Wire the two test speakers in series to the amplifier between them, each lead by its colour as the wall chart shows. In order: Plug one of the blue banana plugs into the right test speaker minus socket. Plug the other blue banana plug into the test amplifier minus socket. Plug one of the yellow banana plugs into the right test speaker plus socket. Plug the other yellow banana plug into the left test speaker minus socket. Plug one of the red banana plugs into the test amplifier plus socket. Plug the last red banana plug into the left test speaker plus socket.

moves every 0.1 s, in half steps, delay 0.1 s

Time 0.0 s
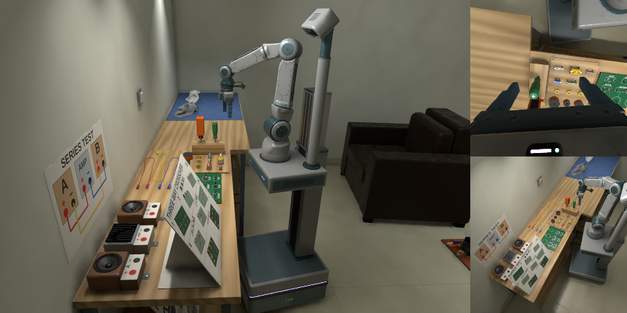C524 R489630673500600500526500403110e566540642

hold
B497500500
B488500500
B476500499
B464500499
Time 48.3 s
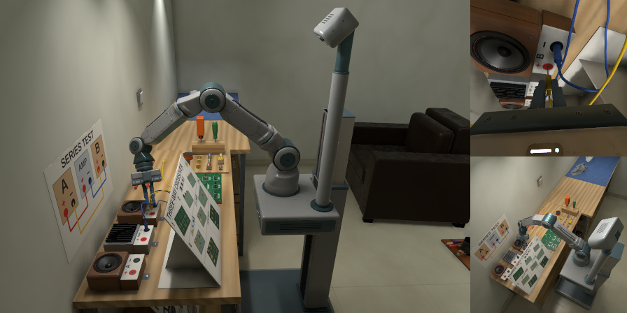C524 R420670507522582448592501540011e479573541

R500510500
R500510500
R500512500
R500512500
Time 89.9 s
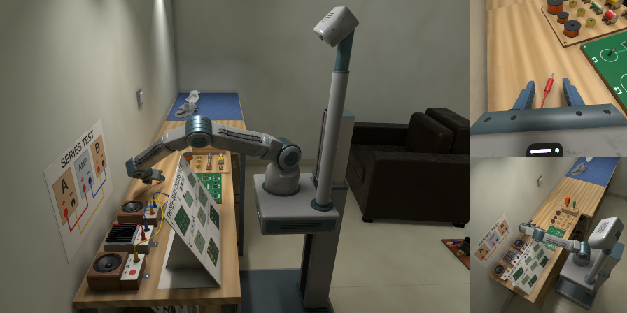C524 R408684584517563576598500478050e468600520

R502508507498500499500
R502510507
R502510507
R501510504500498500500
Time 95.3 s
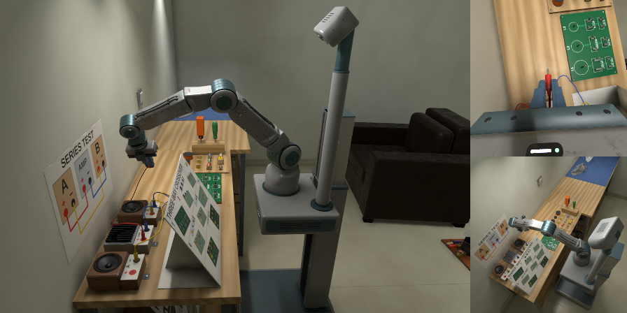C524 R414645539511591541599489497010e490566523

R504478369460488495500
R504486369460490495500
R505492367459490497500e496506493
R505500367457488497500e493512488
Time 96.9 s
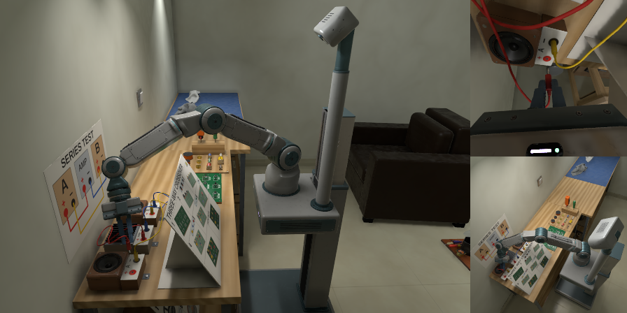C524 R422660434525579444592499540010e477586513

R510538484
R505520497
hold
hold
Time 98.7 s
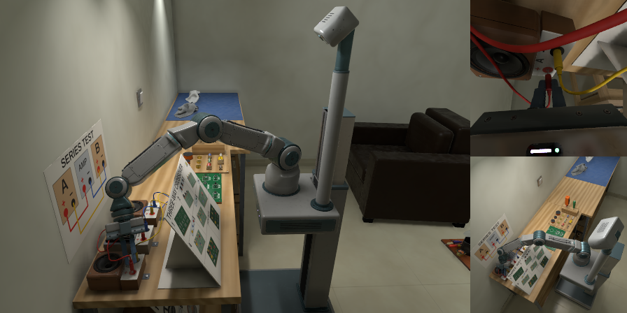C524 R425672430525578442592500540010e475592511

R500516500
R500516500
R502516501
R500520500
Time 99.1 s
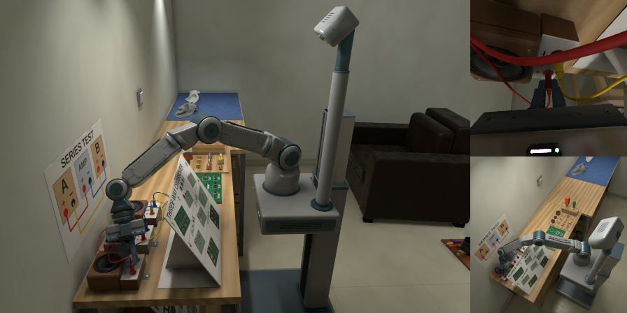C524 R425674430525577442592500539010e474593511

R500524500
R500528500
R502528501
R502530501
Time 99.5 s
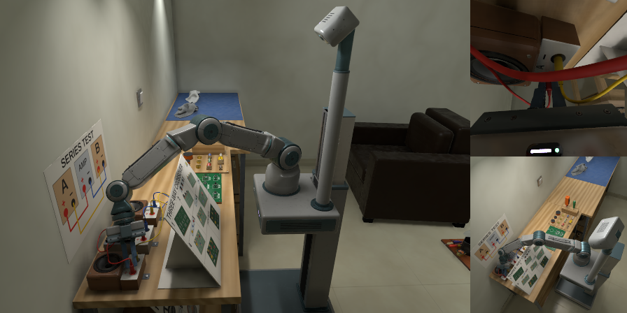C524 R425675430525577441592500540010e474594511

R502534501
R502538501
R499502498500500500500
R500502500502500501500
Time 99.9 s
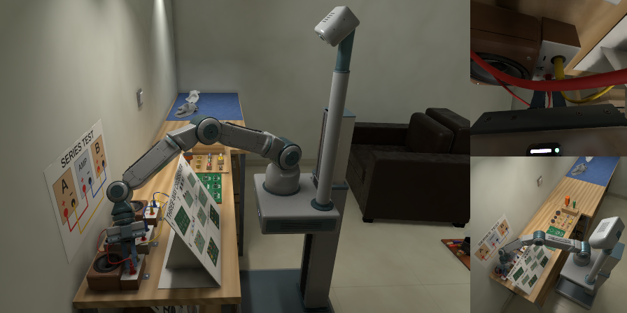C524 R425676430525576440592501539011e473595512

hold
hold
hold
hold
R500500500502500501500
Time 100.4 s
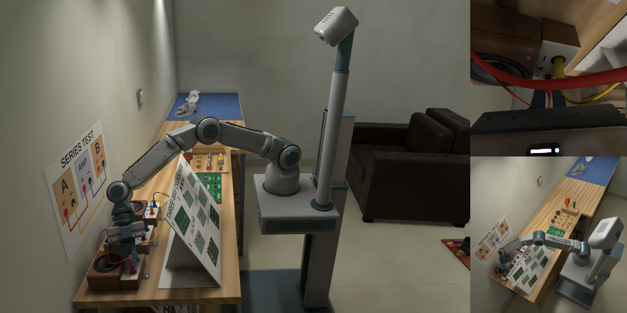C524 R425676430525577441592501539011e474594512

R502498501
R502498501502500501500
hold
hold
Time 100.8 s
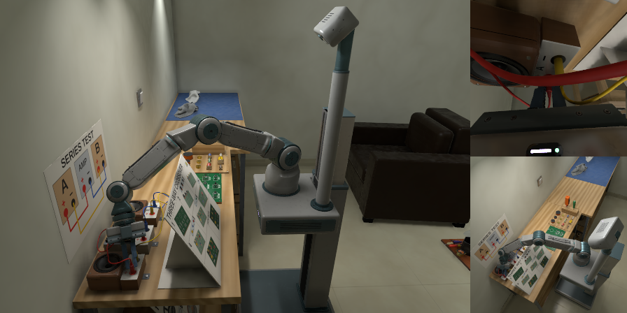C524 R425676430524578442592501539011e474594511

R500498500500500500510
R500498500500500500508
hold
hold
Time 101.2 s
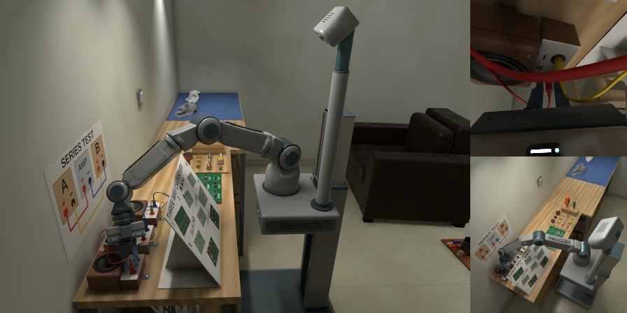C524 R425676430524578442592501539018e474594511

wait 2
R500488506
R500470515
R502438523
R504412530
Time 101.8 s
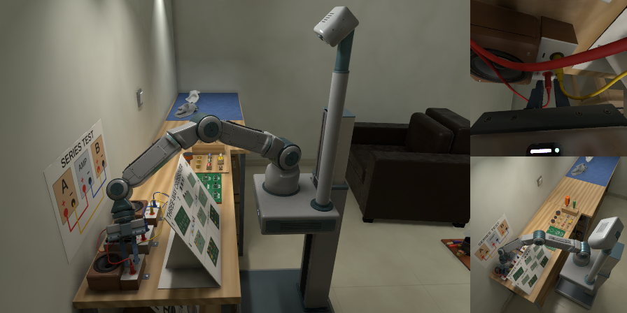C524 R425673431524578442592501539019e475591512

R508388531
R513378530
R514374526
R508382523e533452515
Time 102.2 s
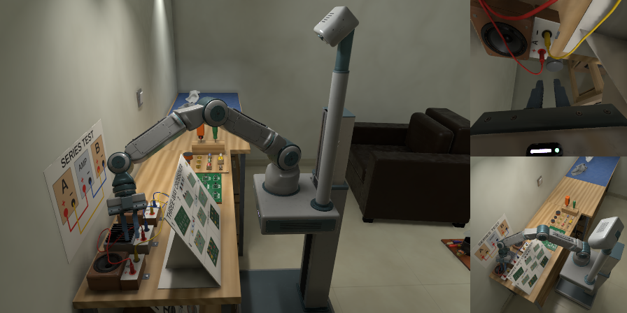C524 R426651437524578442592501539019e481578518

R485420517e510486503
R467466508
R460502504
R468512504
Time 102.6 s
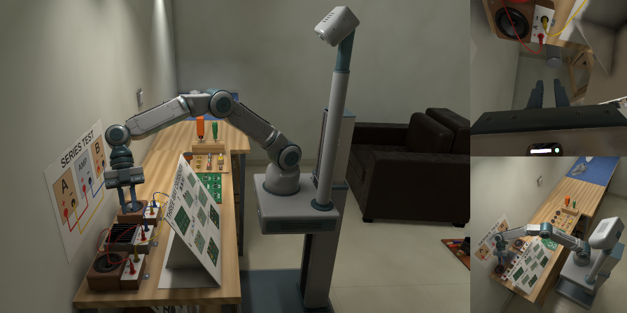C524 R424634441524578442592501539019e484574520

R485510502
R496506501
hold
hold
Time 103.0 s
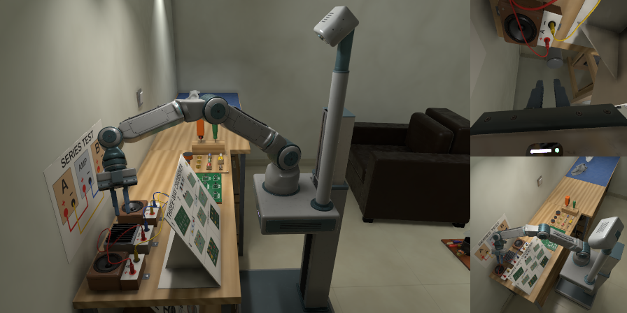C524 R420635441524578442592501539019e480578519

hold
hold
hold
hold
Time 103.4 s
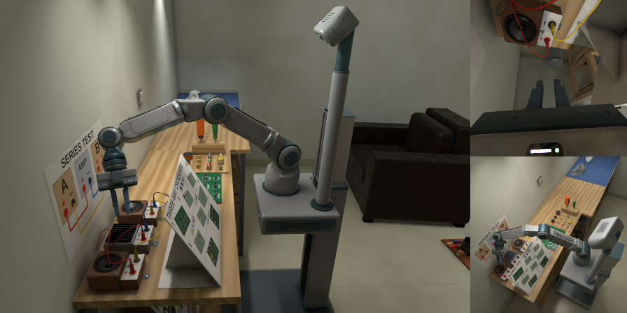C524 R420635441524578442592501539019e480578519

hold
hold
hold
hold
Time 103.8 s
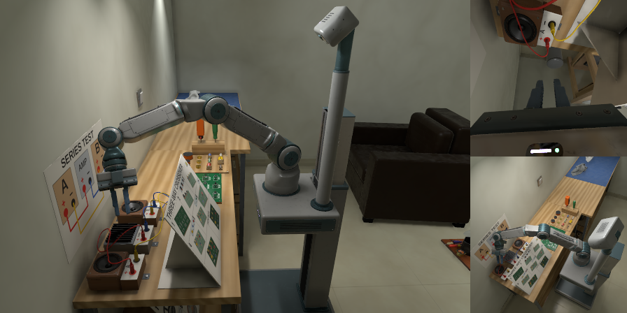C524 R420635441524578442592501539019e480578519

done
